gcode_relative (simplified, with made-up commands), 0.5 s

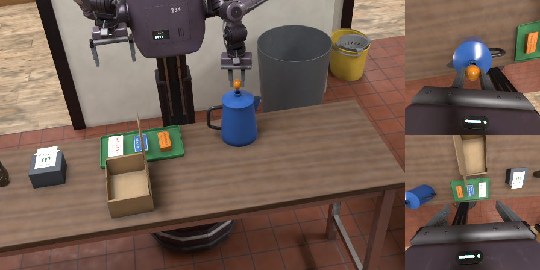R 396 -200 462, 0 0 -100, 0 -100 0, 110. L 330 223 256, 0 0 -100, -27 -96 0, 32. Base. Camera 1897 -62 1310, -77 7 -63, 14 99 -7

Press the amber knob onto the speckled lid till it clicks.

T1 G91 G1 X0.0 Y-0.3 Z0.0
T2 G91 G1 X-0.6 Y0.5 Z-11.7 A0.0 B0.0 C0.0 S0.6
